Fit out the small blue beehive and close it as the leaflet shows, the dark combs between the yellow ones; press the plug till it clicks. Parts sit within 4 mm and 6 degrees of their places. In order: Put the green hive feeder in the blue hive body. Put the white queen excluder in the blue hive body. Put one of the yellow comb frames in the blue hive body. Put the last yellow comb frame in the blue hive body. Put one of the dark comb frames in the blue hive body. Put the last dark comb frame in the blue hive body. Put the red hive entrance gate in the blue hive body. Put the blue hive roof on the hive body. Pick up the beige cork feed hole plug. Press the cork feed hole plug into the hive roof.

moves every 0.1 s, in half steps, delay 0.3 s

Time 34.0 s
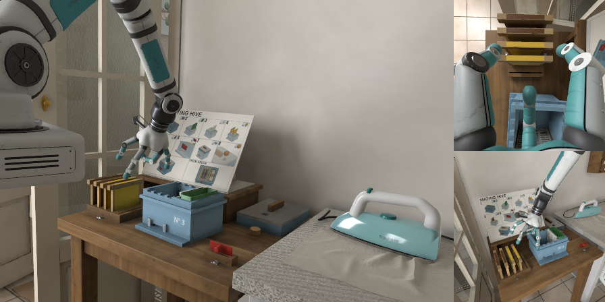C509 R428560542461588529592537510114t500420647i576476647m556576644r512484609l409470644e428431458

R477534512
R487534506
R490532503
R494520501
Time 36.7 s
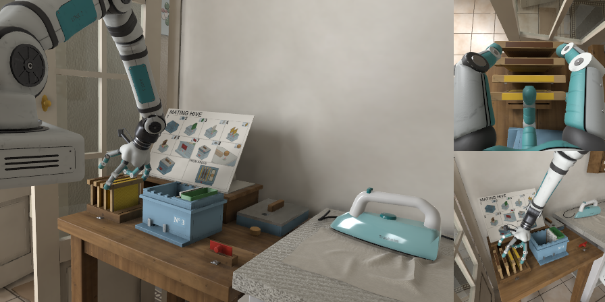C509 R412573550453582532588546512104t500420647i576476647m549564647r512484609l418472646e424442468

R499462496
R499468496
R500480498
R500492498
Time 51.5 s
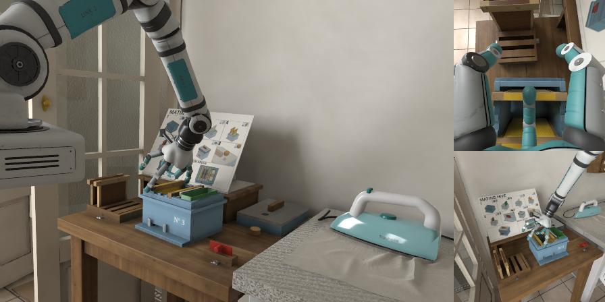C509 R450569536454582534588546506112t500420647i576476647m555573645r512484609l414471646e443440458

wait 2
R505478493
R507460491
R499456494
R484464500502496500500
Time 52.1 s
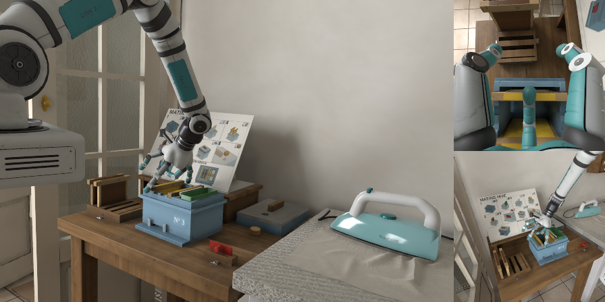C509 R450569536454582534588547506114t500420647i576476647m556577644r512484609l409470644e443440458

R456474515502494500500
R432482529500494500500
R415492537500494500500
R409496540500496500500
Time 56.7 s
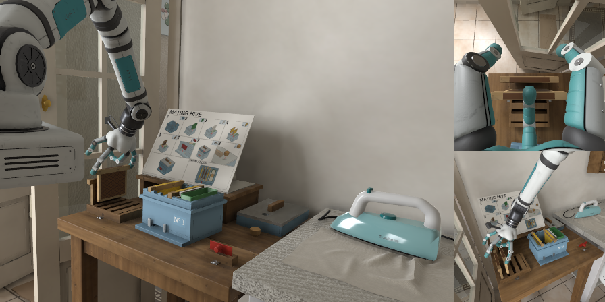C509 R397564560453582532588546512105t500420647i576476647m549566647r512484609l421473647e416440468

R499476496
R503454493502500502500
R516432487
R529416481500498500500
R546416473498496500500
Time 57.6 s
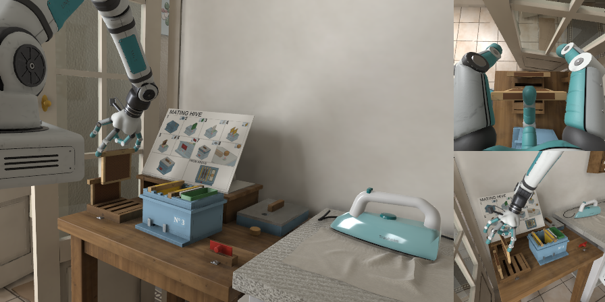C509 R404545557452581532587547513105t500420647i576476647m549566647r512484609l421473646e418430459

R589478450
R593486449
R595492449500502500500
R597494447500506500500
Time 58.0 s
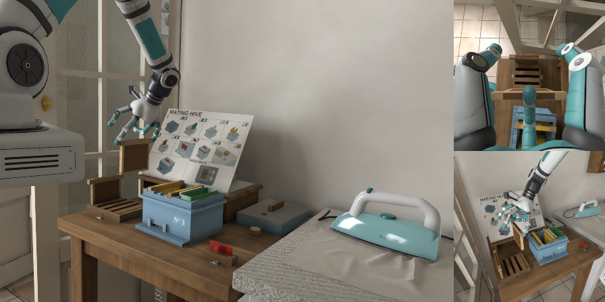C509 R423535547451581531587547513105t500420647i576476647m549566647r512484609l421473646e425424451

R595496449500508498500
R582502455500508498500
R567510461500508500500
R548518472500506500500
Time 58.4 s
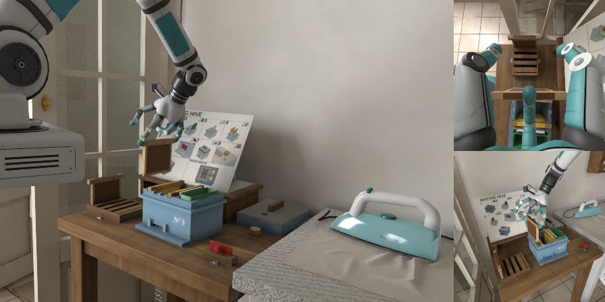C509 R444534536452581532587547512105t500420647i576476647m549566647r512484609l421473646e433422445

R529522481
R515514490
R505502495
R501498496
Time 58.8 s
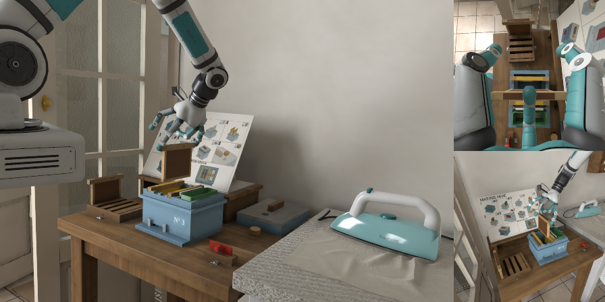C509 R460536529453581535588547507105t500420647i576476647m549566647r512484609l421473646e439423442

R499498496498502500500
hold
hold
hold
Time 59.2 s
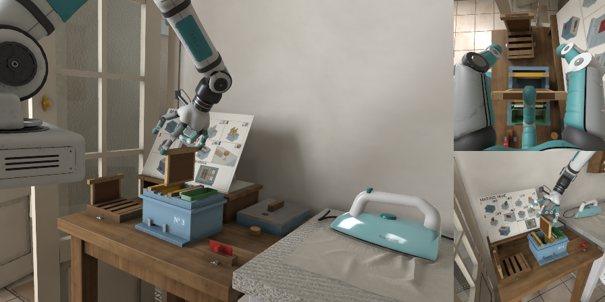C509 R462538528454581535588547507105t500420647i576476647m549566647r512484609l421473646e441424442

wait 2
R501516496502498498500
R501538494504498497500
R501558496
R500570498500502498500
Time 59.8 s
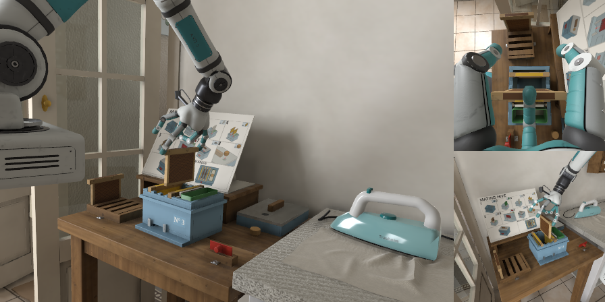C509 R462538527454582535588547505105t500420647i576476647m549566647r512484609l421473646e441424442

R499580496
R497580496
R499564496
R499546496
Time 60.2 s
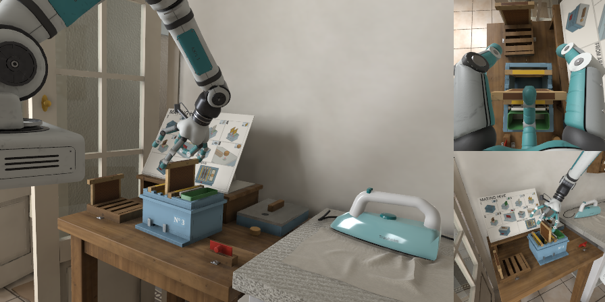C509 R462551527455582535589546506105t500420647i576476647m549566647r512484609l421473646e444430447

R502528498
R500516498
R500510498
R497508496
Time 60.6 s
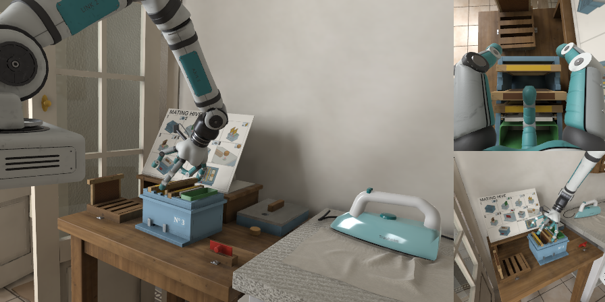C509 R462566527455582535589546506105t500420647i576476647m549566647r512484609l421473646e448437452

R499504496
hold
hold
hold
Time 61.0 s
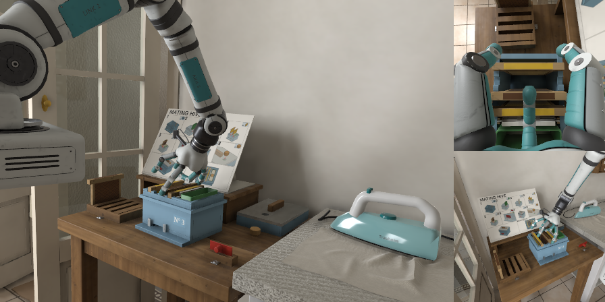C509 R462569527455582535589546506105t500420647i576476647m549566647r512484609l421473646e449440453

Rm505506499l493498499
hold
Rm505507498l492497498
Rm505508497l492498497
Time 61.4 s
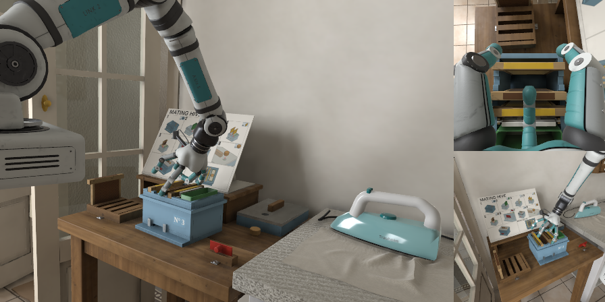C509 R462570527455582535589546506105t500420647i576476647m549566647r512484609l421472646e449440453

Rm503506498l494499498
Rm501504499l497500499
Rl499501500
hold
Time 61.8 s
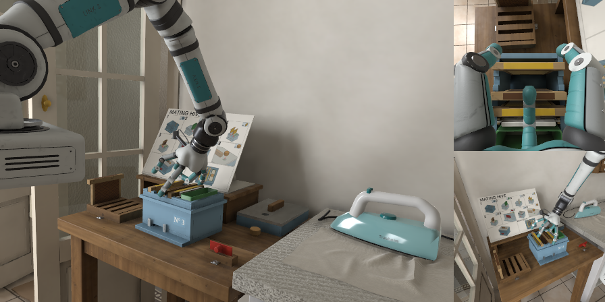C509 R462569527455582535589546506112t500420647i576476647m555573645r512484609l413470645e449440453

hold
R503480493
R507460491
R497458496500498500500
R483464505500496500500
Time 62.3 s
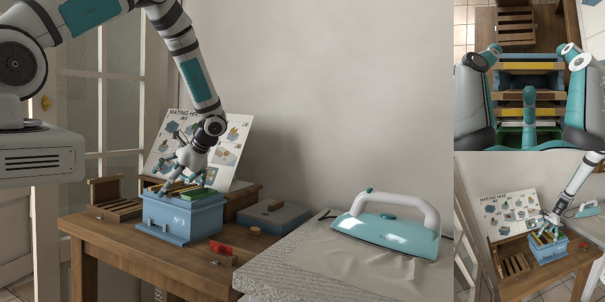C509 R462569527455582535589546506114t500420647i576476647m556577644r512484609l409470644e449440453

R457474521500494500500
R432482535500492500500
R415490541500494502500
R410494544498496502500
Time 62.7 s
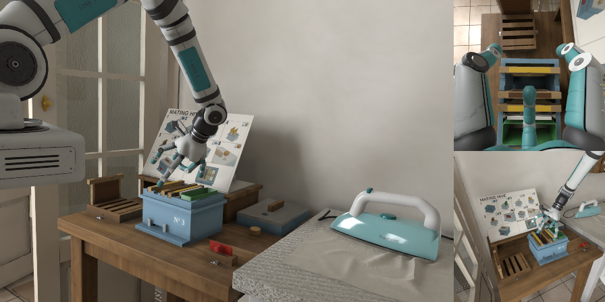C509 R460561528455582535589545508114t500420647i576476647m556577644r512484609l409470644e447435451

R408496545498496502500
R408498547
R410500546500500502500
R410500544
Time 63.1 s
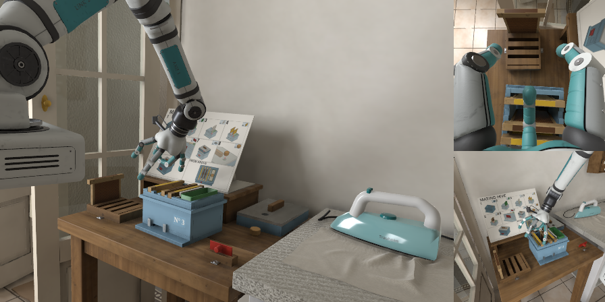C509 R441559538453582531588546511114t500420647i576476647m556577644r512484609l409470644e438434455

R410502544500502500500
R408504547
R408504547502502500500
R412508544
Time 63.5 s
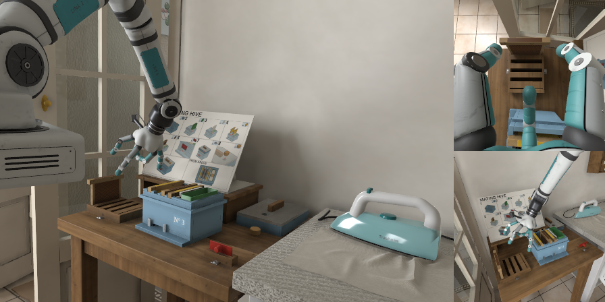C509 R421560549452582531588547511114t500420647i576476647m556577644r512484609l409470644e428435461

R419514541504500501500
R431518535
R451526524502498500500
R474534512
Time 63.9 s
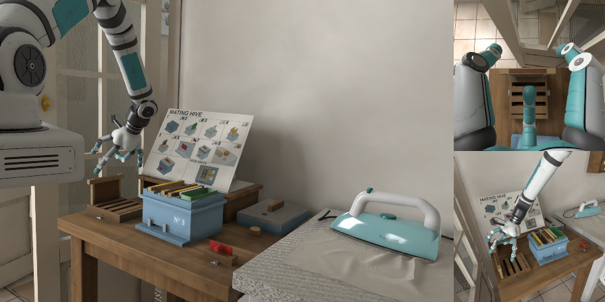C509 R400562560453582532588547510114t500420647i576476647m556577644r512484609l409470644e418438467

R485536506502500500500
R490532503
R494518501
hold
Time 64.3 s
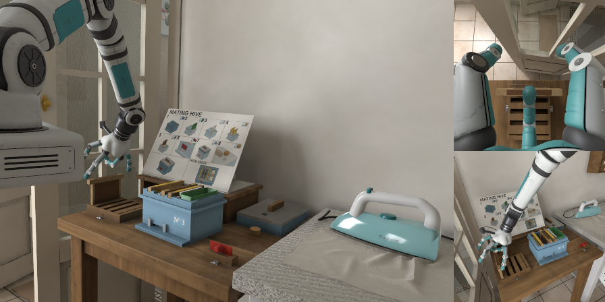C509 R391569565453582532588546511114t500420647i576476647m556577644r512484609l409470644e413445472

R499498496
hold
hold
hold
hold
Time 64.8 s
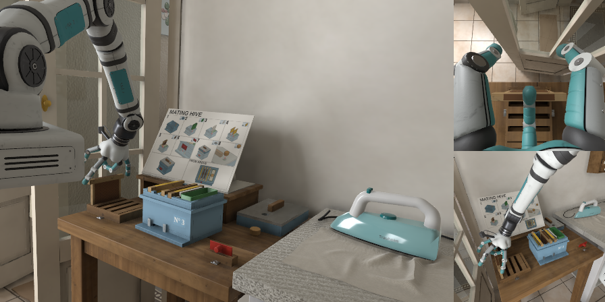C509 R390573566453582533588546512114t500420647i576476647m556577644r512484609l409470644e412448474

Rm496495502l507503502
Rm493491504l512504504
Rm493491503l512504504
Rm494492502l511504503
Rm495493501l510503502
Rm494491502l511504502
Rm491488503l513506502
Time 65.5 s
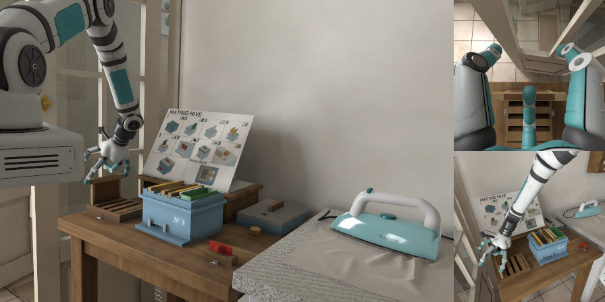C509 R390573566453582532588546512108t500420647i576476647m551570647r512484609l419474647e412448474

Rl514508503
Rm490490503
hold
hold
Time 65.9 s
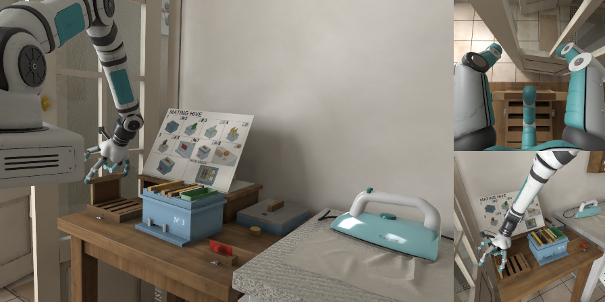C509 R390573566453582532588546512107t500420647i576476647m551567647r512484609l422473647e412448474

R500490498
R500480498
R502470498
R502464498
R499464496
R499466496
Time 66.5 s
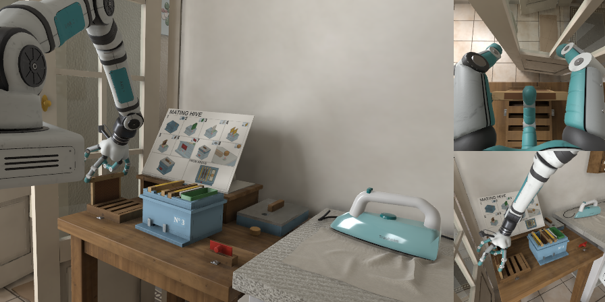C509 R390571566453582532588546512107t500420647i576476647m551567647r512484609l423473647e412447473

R500478498
hold
hold
R499498496
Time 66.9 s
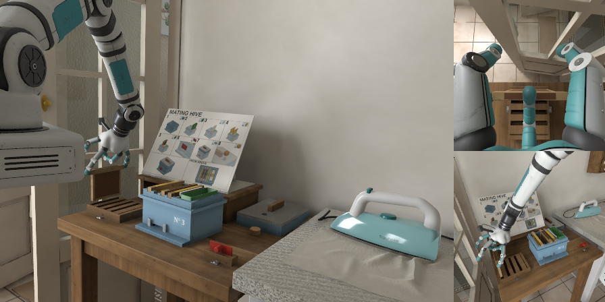C509 R390564565453582533588546512107t500420647i576476647m551567647r512484609l423474647e412443471

R499494496
R501476496
R505454493502498500500
R516430487
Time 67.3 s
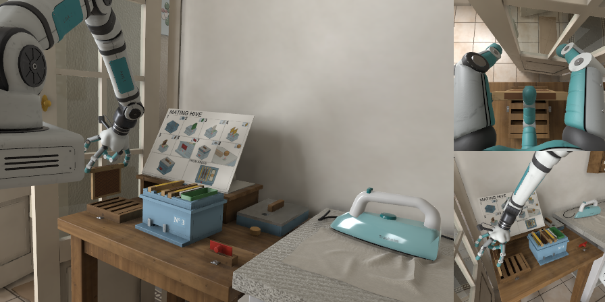C509 R390564566453582532588546512107t500420647i576476647m551567647r512484609l423474647e412442470

R531416481500498502500
R550416472
R567428463498496500500
R578442458
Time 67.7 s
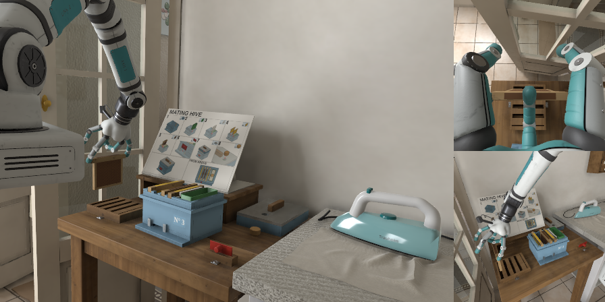C509 R393552564452581533588546513107t500420647i576476647m551567647r512484609l423474647e413437466

R586458452
R589470450
R591480450
R595488449
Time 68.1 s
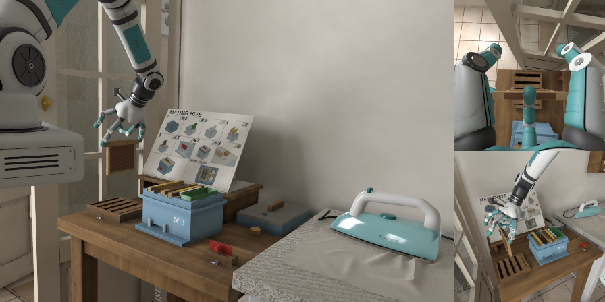C509 R408538556451581531587547514107t500420647i576476647m551567647r512484609l423474647e418427457

R599490446500502500500
R599492446500504500500
R595498447500506500500
R584504453500508498500
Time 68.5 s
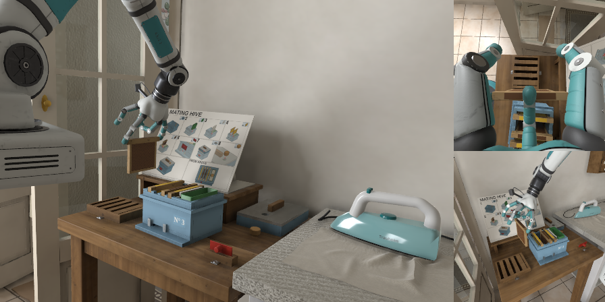C509 R429534545451581532587547514107t500420647i576476647m551567647r512484609l423474647e426424450

R569508459500508498500
R548516470498506500500
R529522481498504500500
R517516489
